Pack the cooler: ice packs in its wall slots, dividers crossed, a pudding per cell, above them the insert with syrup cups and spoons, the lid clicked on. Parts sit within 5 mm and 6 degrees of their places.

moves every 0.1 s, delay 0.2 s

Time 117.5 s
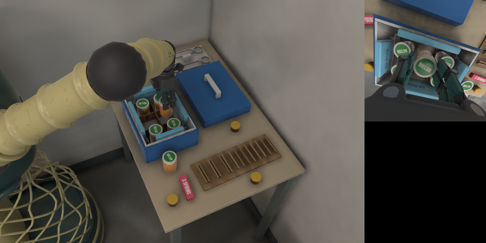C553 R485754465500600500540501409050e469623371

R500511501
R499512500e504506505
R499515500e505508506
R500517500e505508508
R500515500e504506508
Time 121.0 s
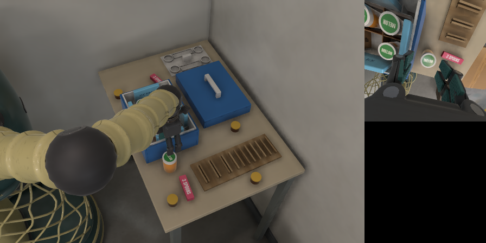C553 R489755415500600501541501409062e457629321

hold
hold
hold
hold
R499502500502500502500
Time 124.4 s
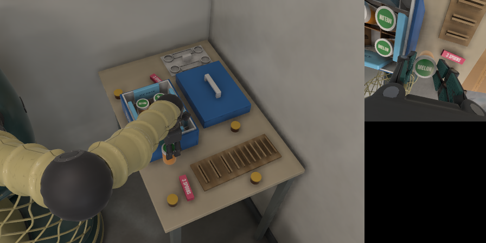C553 R488751413497600507541507409051e453631312

R486475530498500500500e499478526
R482489540498500499500e506478540
R480498544e509480547
R479501545499500500500e509482549
R479502545499500500500e508485551
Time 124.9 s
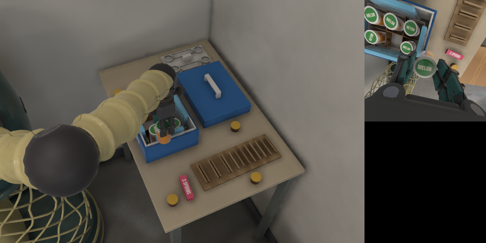C553 R482737428498600503541504409051e453619328

R479502545499500499500e506487551
R480502542499500499500e505489547
R482503537
R487507528500500500500
R492512518
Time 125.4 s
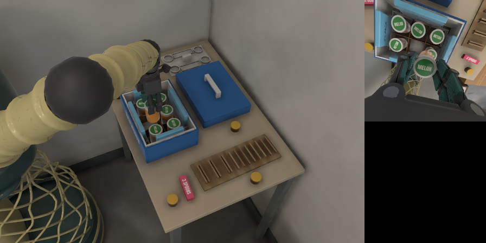C553 R471738451499600500541500409051e456611356

R496521509e508506518
R499528502e511510515
R500526500e509509513
R500518500e506506510
R500508500e503503505
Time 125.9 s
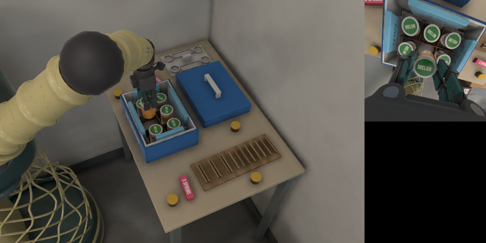C553 R468749458499600500541500409051e460614367

hold
hold
R499505499
R499510499
R499511499
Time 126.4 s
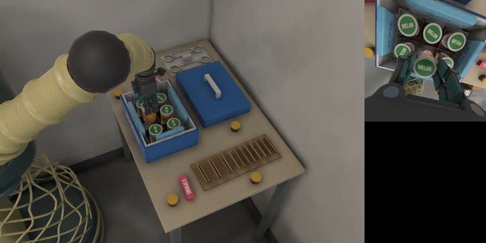C553 R468753458499600500541501409051e461615369

R499510499
R499510499500499499500
R499510500e503504506
R500512500e505507507
R500516500e506507509
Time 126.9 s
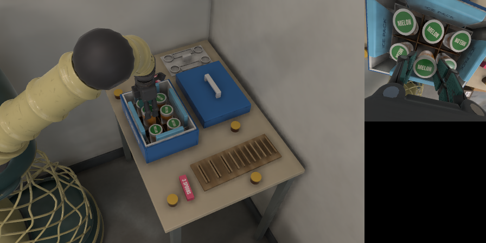C553 R468759458500600500541500409051e463616373

R500517500
R500515501
R499511500
R499507500
hold
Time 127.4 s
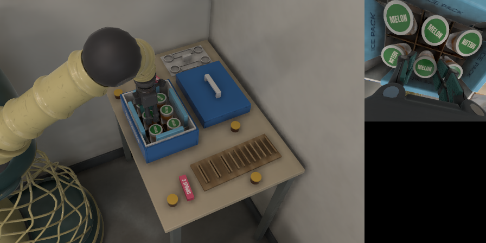C553 R468768458500600500541500409051e466620378

hold
R500503500500500500510
R500503500500500500504
hold
hold
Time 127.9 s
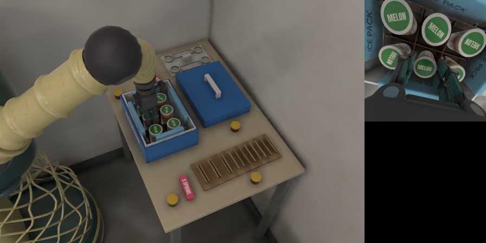C553 R468769458500600500541500409057e466620379

hold
hold
R500494500
R500485500
R499473501e493491482
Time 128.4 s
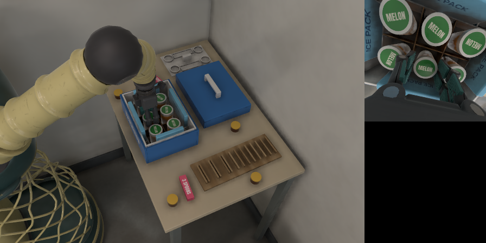C553 R468769458500600500541500409055e466620378

R499462502e491489476
R503463510e491490485
R508473522e496496503
R512486535499500501504e503504521
R515499544e509510534
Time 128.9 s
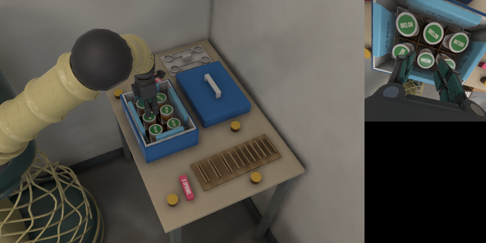C553 R469752461500600501542500409055e461615372

R517506548e510515541
R517507549e510517542
R517507550501500499500e509518541
R518508550e507519541
R518508551e506521541
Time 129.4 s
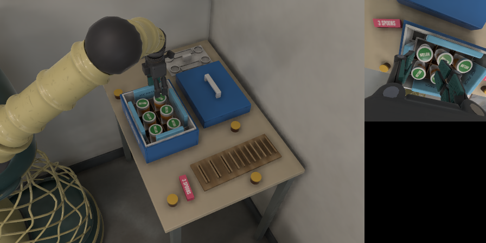C553 R478752485499600499541500409059e467623393

R518507550e505522541
R517507550e503523540
R517508550e502525540
R518508550e501527540
R518508550e499528541
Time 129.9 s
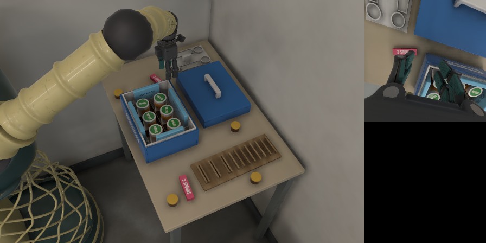C553 R488757513499600499541500409059e469636416

R517507550e497530541
R518507550e495532541
R518508550e493535542
R518508550e490536542
R516512545e490539540
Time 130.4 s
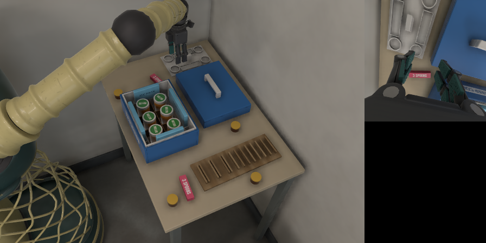C553 R498761540499600499541500409059e468654439

R513519538500500498500e489541537
R509523526
R505522513
R503515504
hold
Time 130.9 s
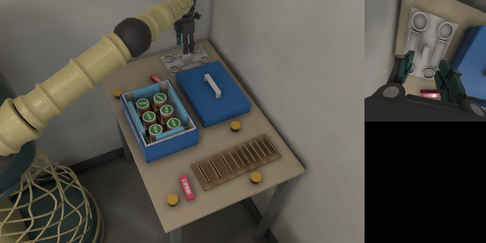C553 R505770560499600499541499409059e463673456

hold
hold
R502508500
R504515500501501500500
R503520500
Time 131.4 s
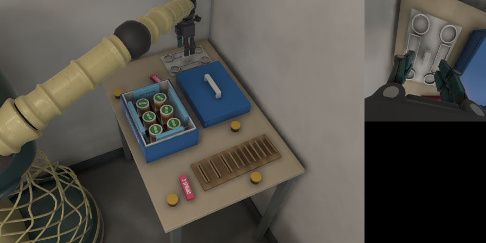C553 R506773561500600499541499409059e463675457

R503520500
R501517500
R499514500
R499508500
hold
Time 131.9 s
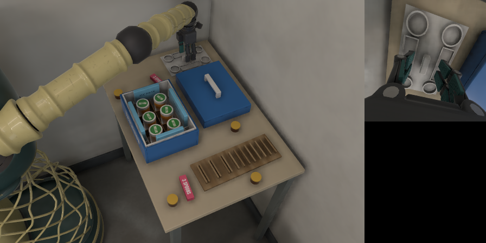C553 R507783561500600500540500409059e463681458

hold
R500499500500500499460
R500500500500500500460
R500500500500500500460
R500500500500500500460
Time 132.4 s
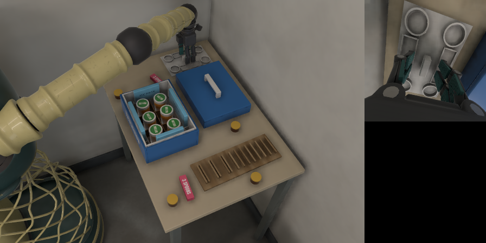C553 R507784561501600500540500409053e463681458

R500499500500500500481
hold
hold
hold
R499489500e502495496
R499478500
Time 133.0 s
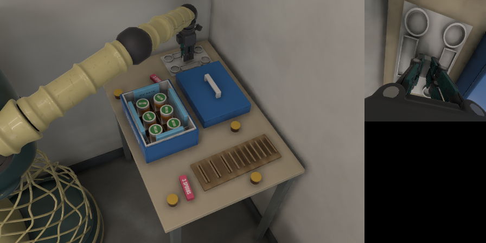C553 R507784561500600500540500409015e463681458

R500464499
R499454498
R497450493500497500500e502467485
R494453484500493500500
R491465470500487501500
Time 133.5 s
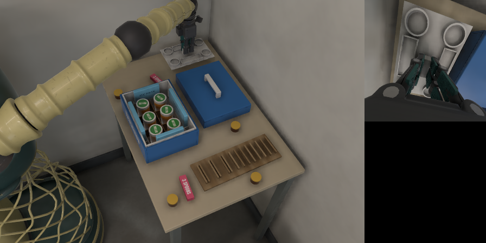C553 R507767560501600500541500409015e464668453

R488477459499481501500
R486487452499479501500e516469452
R485491450499478501500e516474450
R485493450499477501500e514477451
R485493450499477501500e512480451
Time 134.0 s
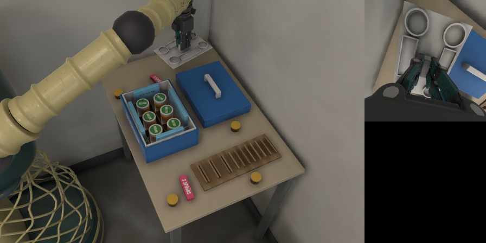C553 R500752538501600501570500429015e470648429

R484493450499477501500e511484451
R484493449499477500500e509486450
R485493449499477500500e508488450
R485494449498477501500e507491451
R485494450498477501500e505493451
